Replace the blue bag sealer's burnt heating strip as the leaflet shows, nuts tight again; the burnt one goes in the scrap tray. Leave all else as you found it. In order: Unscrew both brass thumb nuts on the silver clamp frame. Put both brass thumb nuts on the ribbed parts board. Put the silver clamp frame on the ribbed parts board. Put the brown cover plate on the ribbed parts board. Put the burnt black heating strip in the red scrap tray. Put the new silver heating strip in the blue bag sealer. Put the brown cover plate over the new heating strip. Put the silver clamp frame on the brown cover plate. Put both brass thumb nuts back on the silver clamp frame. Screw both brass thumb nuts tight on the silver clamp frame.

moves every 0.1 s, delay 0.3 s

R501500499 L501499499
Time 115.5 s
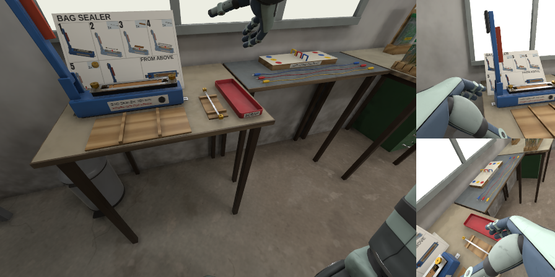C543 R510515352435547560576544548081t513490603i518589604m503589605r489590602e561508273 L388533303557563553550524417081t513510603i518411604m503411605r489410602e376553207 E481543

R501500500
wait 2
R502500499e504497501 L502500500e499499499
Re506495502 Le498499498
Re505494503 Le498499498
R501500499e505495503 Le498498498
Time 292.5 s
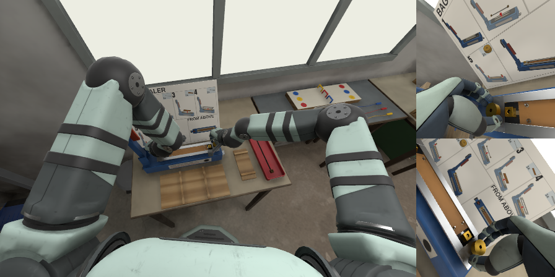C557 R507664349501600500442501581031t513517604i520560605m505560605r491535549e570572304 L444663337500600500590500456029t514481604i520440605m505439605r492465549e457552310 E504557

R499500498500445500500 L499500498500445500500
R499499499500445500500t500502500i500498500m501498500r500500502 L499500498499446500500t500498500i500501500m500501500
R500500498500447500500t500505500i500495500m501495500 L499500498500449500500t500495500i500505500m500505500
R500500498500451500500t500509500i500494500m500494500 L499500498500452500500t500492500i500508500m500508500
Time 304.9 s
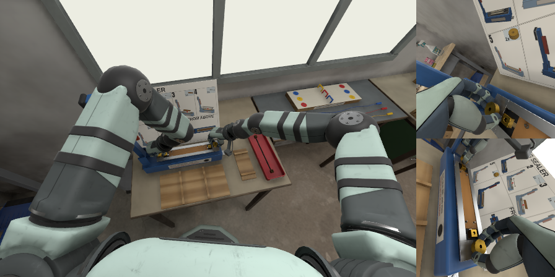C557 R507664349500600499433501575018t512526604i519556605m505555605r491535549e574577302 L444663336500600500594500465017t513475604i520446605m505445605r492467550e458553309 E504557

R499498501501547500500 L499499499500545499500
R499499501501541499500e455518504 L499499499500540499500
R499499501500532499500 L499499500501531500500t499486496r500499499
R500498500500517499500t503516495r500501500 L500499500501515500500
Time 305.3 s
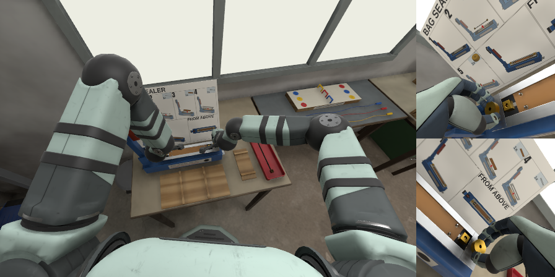C557 R507664349499600500504500600018t512525604i519555605m505554604r491536547e561582305 L445663336500600499543499410017t514475604i520446605m505445605r492466548e453547309 E504557

hold
hold
Rt504513497i500496499m500496499 L500498500t498489496i499506498m500505498r500499500
R500497500500498500500t501505499i500498500m500499500e500494501 L500498500500497499500t499496499i500502500m500502500
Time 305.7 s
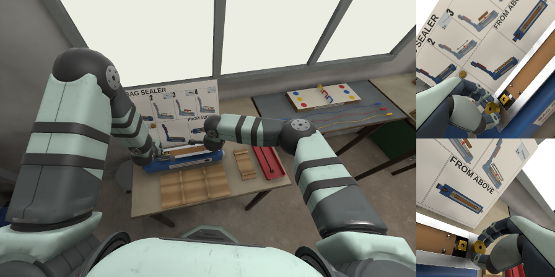C557 R507664349500600500532500595018t511524604i519555604m505554604r491536547e552586305 L445664336500600500516500401017t514475604i520446605m505445605r492465547e447546309 E504557

R500497500500484500500t499500500i500501500m500501500e517486502 L500498500500484500500t501500500i500499500m500499500r500501500
R500498500500470500500t499499500 L500498500500470500500t501500500r500501500
R502499499500462501500i500501500m500501500 L501498500500462501500t501500500i500499500m500499500
R502499499500454501500t500500499i500501500m500501500 L501499500500455501500i500499500m500498500
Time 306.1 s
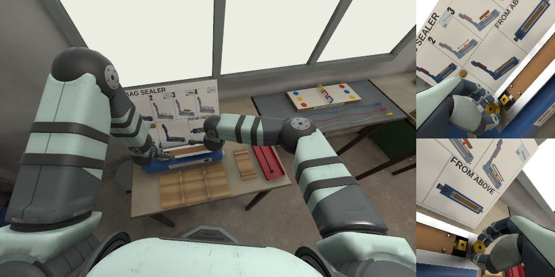C557 R507663349501600500522500597020t511523604i519555605m505555605r491536547e555583305 L445663336501600500526500403019t513477604i521445605m505445605r492464547e449546309 E504557

R501499499500447500500t500498500i500503500m500503500 L500499500500448501500t500501500i500497500m500497500
R500499499500445500500t500496500i500505500m500504500e526489493 L500500500501445501500t500505500i500494500m500495500r500500502
R499499499501445501500 L500500499501445500500t499506500r500501505
R499499499501444501500t500497500r500499501 L500500498500445500500t499504500r500501506
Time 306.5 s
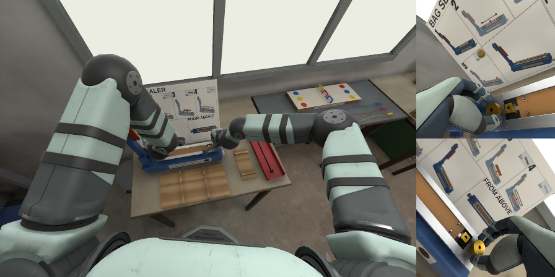C557 R507663349501600499457501590023t511522604i519557605m505557605r491536547e570575304 L444663337500600500581500441023t514479605i521444605m505443605r492465547e457550309 E504557

R500500500500444501500t501498500m500502500r500499504 L499500498500445500500i499498500
R500500500500444501500r500498505 L499501498500446500500m500499500r500500503
R500499499500445500500t502503500m500499500r500498507 L499500498500446500500t500496500i500502500m500502500r500500503
R500500499500449500500t501505500i501496500m500495500 L499500498500449500500t500494500i500506500m500506500
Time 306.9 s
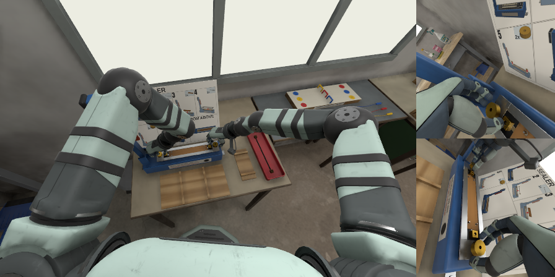C557 R507664349501600500404501528030t511518604i519561605m505560605r491536548e570573304 L444663336500600501598500521032t513483605i520438605m505439605r492466553e457559311 E504557

R500500498500453500500i501492500m500491500 L499500498500454500500i500509500m500509500
R500499497500468500500t500504500i500491500m500496500 L500500498500470500500t500495500i500505500m500505500
R500498497499488500500t500503500i500501500m500502500 L500500498500489499500t500496500i500505500m501500500
R502499497t500503500 L502499498500498500500t500496500
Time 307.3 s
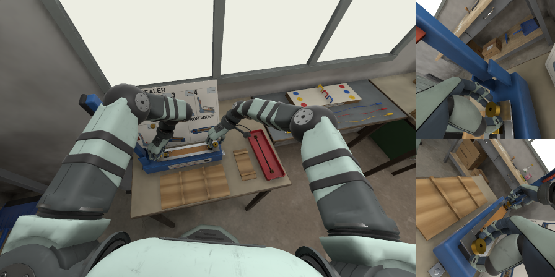C557 R507664349500600501412500452024t513521604i520558605m505557605r491534555e550578306 L445663336500600500554500584023t513479605i520443605m505443605r492466556e452570313 E504557

R503500497500502500500i499497499m500497499 L502500498500502500500t500497499m500504499r500500499
R502501498500518500500t501509498i499493499m500493499r500501498 L501500498500519500500t500492497i499504498m499508497r500500497
R500500498500539500500t502512497i499491499m500491498r500500497e543485500 L501500498500539500500t501488496i498507497m499510497
R500498498500551500500t502512496m500493498 L501499498500550500500t501486496i498508498m500509497
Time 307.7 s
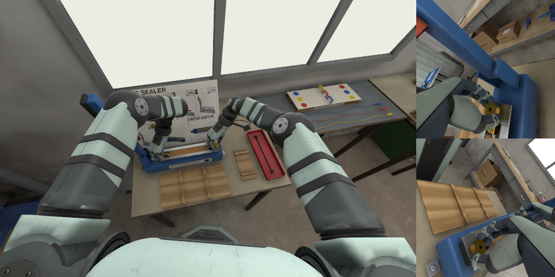C557 R507664349500600500418500443022t512523604i520558605m505558605r491534555e547581306 L444663336500600500546500589020t513476605i521445606m506442606r492466556e451571313 E504557

R501497498500553500500t502513496m500493498r500500498 L501498499500554500500t500485495i499507498r500500498
R500497499500554500500t503515495i499493498m500492497r500500498e540502491 L501499499500555500500r500500498
R499498499500555500500t503515495i499491497r500500498 L500499498500554499500i499508497r500500498
R499498499500555500500r500500498 L500498498500554499500r500500498
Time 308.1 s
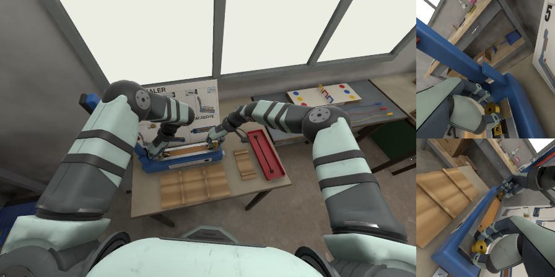C557 R507664349500600500400500509018t512525604i520555605m505555605r491534552e567575304 L444663336500600500592500538017t515475604i519446605m505445605r492466553e456561312 E504557

R499498499500555500500m500491497r500501498e498508500 L500499499500554500500
R499498499500555500500r500501498 L500499499500554500500t498486496r500500498
R499498500500554499500e469514508 L499498498500554499500
R499498500501549499500 L499499498500549499500
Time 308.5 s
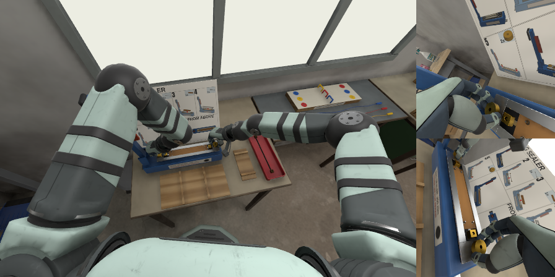C557 R507664349500600499440501580017t512525604i521554605m505555605r491534550e574577302 L445663336500600500590500457017t515475604i520447605m505445605r492466550e459552309 E504557

R499498500501543499500r500501499 L499499498500542500500i499507498r500499498
R500498500500539499500t502514496i498494498m500494497 L499499498500537500500t499488496i499506498m500507497r500499499
R500497500500526500500t501506499i499498500m500498499 L499498499501524499500t499495498i500503499m500503499
Rt500501500i500501500m500501500r500499501 Lt500501500i500500499m499500500r500501501
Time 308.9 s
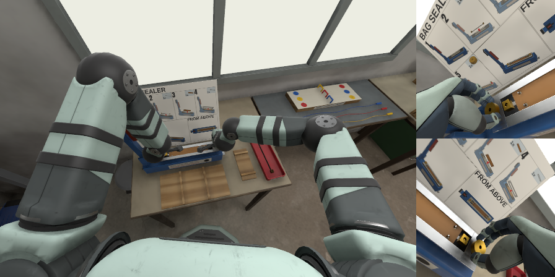C557 R507664349500600500510500600017t512524604i521553605m505553605r491535548e560584305 L445663336500600499537499407017t514475604i520447605m505445605r492466548e452547309 E504557

R500497499500489499500t501500500e507488502 L500498499500489500500i500499500m500499500
R501498499500472499500i501502500m500501500 L501498499499472500500t499500500m500499500
R502499498500463500500t501500499m500501500 L501498500500463501500t499500500i500499500m500499500
R502500498500456500500t500499499i500503500m500502500 L501499500501455501500t500502500i499498500m500497500
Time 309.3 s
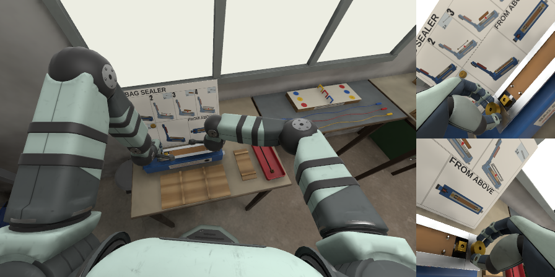C557 R507663349500600500525500597020t511522605i521554605m505555605r491535548e554584305 L445663336500600500523500403020t515477604i520445605m505444605r492466548e448546309 E504557

R501500499500449500500t500495500i500506500m500507500r500500501 L501500500501449501500t500506500i499494500m500494500r500500502
R500499499500445501500i499506500m500506500r500499504e530490492 L500500500500445501500t500506500i500494500r500500504e510509502
R500499499500444501500r500499505 L499500500500445500500t499504500r500500505
R500500500501444501500i499502500r500500505 L500500500501445500500r500500504
